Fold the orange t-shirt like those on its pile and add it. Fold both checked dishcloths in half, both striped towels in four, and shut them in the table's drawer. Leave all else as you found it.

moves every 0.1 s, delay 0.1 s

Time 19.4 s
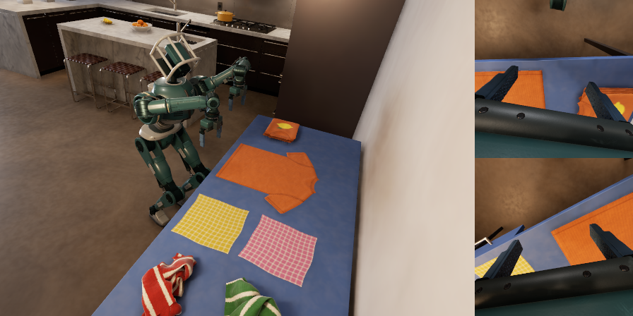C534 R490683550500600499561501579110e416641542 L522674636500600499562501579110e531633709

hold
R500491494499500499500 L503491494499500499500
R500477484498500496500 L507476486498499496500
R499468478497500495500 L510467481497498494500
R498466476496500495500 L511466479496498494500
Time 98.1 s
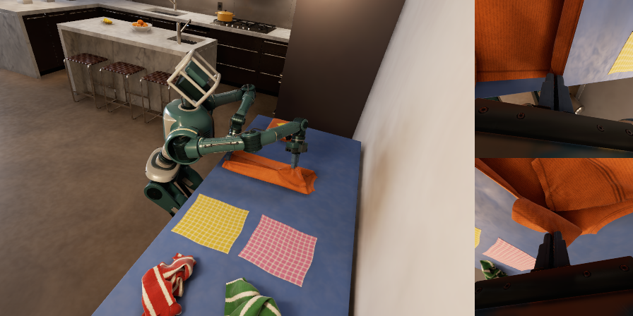C534 R596700532499591458583524550004e535653508 L513714557480585451468447422004e539657656

R509513525491501496500 L504505510492500504500
R508515521492501496500 L503506508494500502500
R507516519494501497500 L502505507495500501500
R507518517496501497500 L502506507495500502500
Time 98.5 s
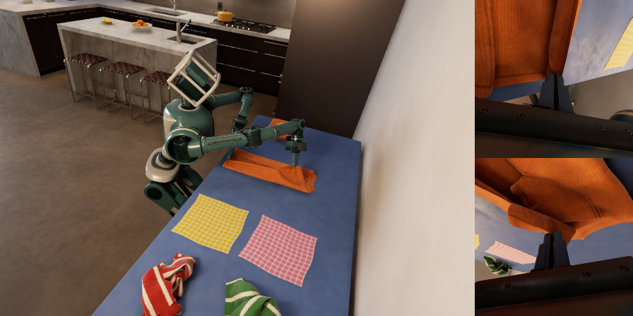C534 R600707543503584446586525545004e537659526 L515716561476578442470437428003e537666667

R506519515496501497500 L503507507496500502500
R505521513496501497500 L502507506496500501500
R504521511496500497500 L501506505496500501500
R503513506497500498500 L501504503
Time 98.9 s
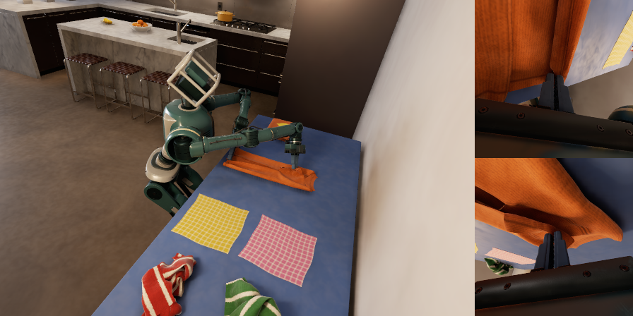C534 R603715549506581441587524542004e537667539 L516719564474573436472431433003e534671673

R501504502
hold
hold
hold
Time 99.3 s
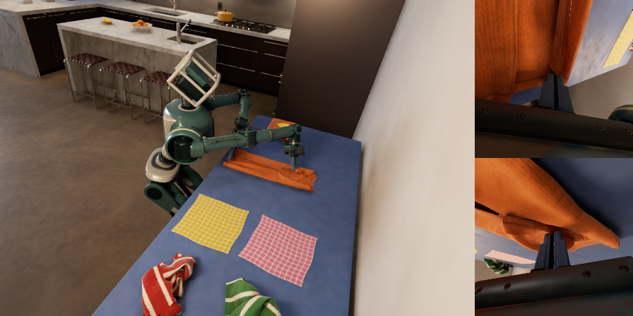C534 R603718550507580440588524542004e536671544 L516720565474572436472431433003e533673675

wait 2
R500500500500500499510 L500500500500500501504
R501500501500500499508 L500500500500500501508
R501499501 L500500501
R500499502501500499506 L500500501500500500505
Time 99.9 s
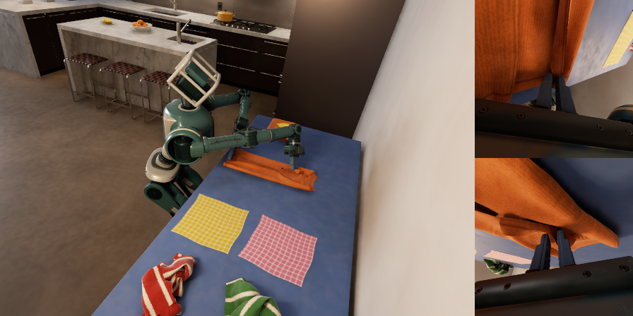C534 R604717550507580440588523542012e536670543 L516720565473572436473431433011e533673675

R500499501 L500500501
R501499502501499499500 L501500501
R502499508502498497500 L503500507
R503498513505497495500 L505499513501500499500
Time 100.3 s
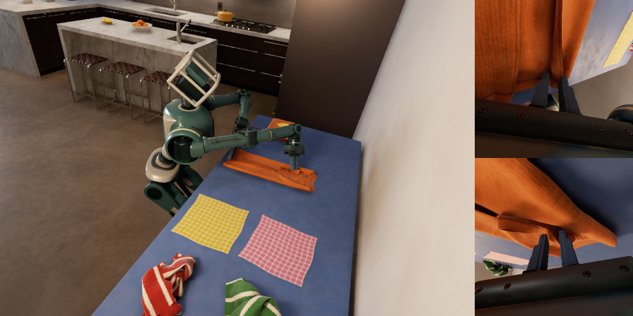C534 R604717551509580441588522543018e536670542 L516720565473572436473431433016e533673675

R503497515506497494500 L505499516
R503497516506497493500 L505499515501500499503
R504498516506497493500 L506499515502500500503
R503496514506498494503 L506497516502501499500
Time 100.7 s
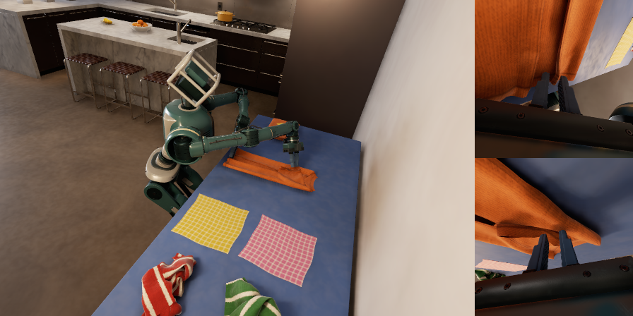C534 R605716557519583448587510548018e537666538 L519720571475573437472432432018e529674681

R497488506507502497500 L508489516505502497500
R491479498509506499500 L510481517508503496503
R489476494509507499500 L511477517509503495500
R489475494509508500504 L511477517509503495500e496477501
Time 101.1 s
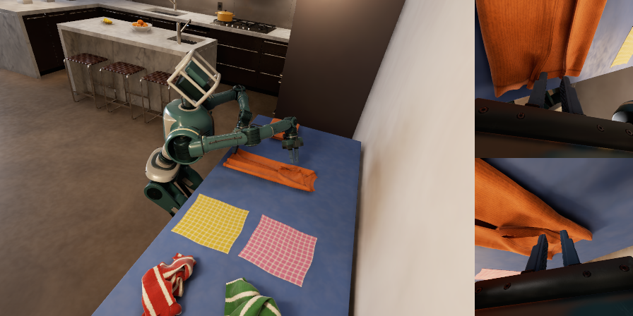C534 R604711560523587456589500546021e537660532 L523715578476578443468438429022e526670684

R488475494509508500500 L511477517509503495500
R489476493509508500500 L511477517509504495504
R489475494509508500500 L511476518509504495500
R489475495509508500503 L512476518509503495500
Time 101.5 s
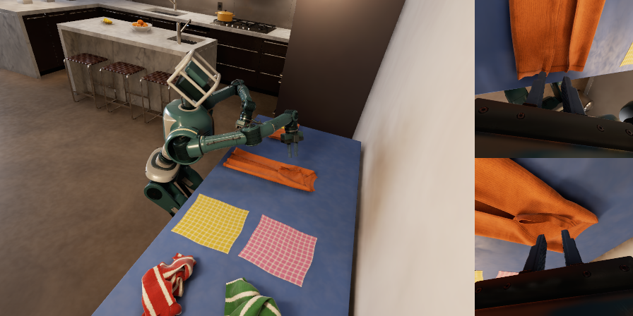C534 R599700558520592466594493535025e536653521 L528704586480587455459451423026e524661685

R489475494509508500500 L512477517509503495500
R489476494509508500500 L511477517509504495504
R489476494509508500500 L511476517509504495500
R490477495508508500500 L510478516509503495500
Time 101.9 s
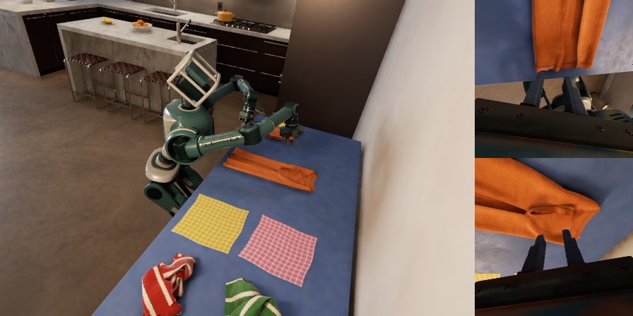C534 R594689555517596477597488522028e534647513 L533694594486594468452465420030e523654684

R494486497505505500500 L506487510
R498496499502501500503 L502496503502500499500
L501500501
hold
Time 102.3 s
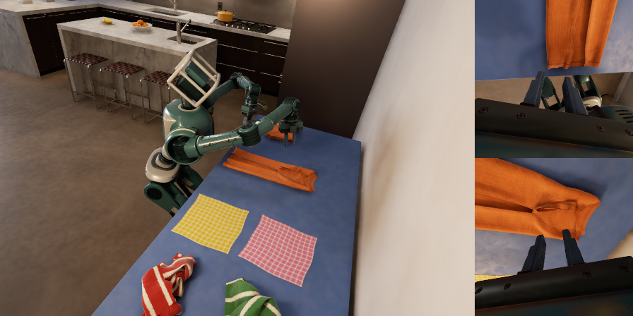C534 R591683554516597484598486513028e532645508 L536688598490597476448474419030e522650683

R500500500
hold
hold
L499506491501500500496
L499512481503499499490
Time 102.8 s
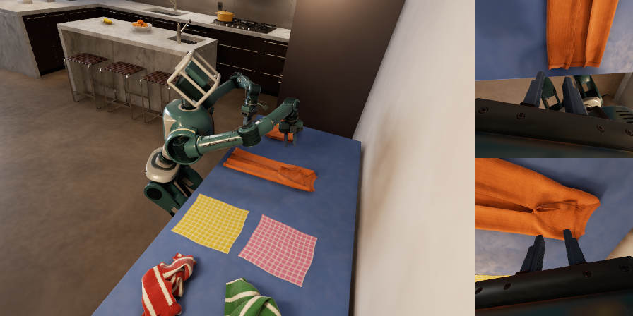C534 R591683554516597484598486514031e532645508 L536688598490597476448475418030e522650682

L498519472505498498500e517490473
L497524468506497498484
L496528467507496498500
L496531468507496498484
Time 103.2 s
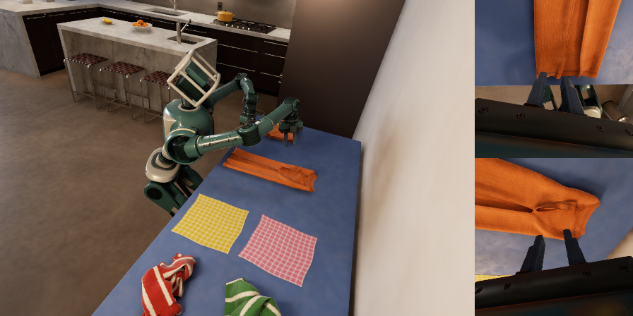C534 R591683554516597484598486514031e532645508 L534697585493598484451483415020e529647671

L496533469507495498500
L495533471507494497493
L495535476507494497500
L495536482507494498500
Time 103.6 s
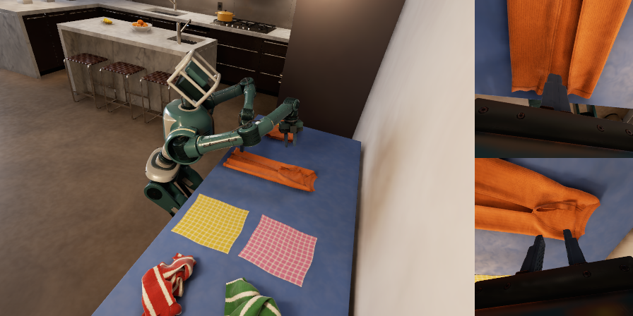C534 R591683554516597484598486514031e532645508 L532712572498600495457495410000e537646652

L497532491504496498500
L499524497
L500512500
hold
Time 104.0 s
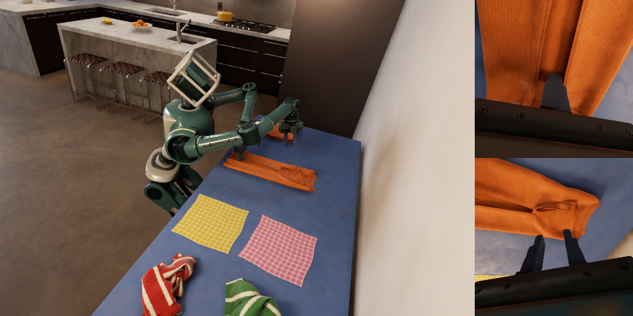C534 R591683554516597484598486514031e532645508 L531724569500600500462500408000e540650641

hold
L498501501
L495501502
L492501504e498496501
L489501505500500501500
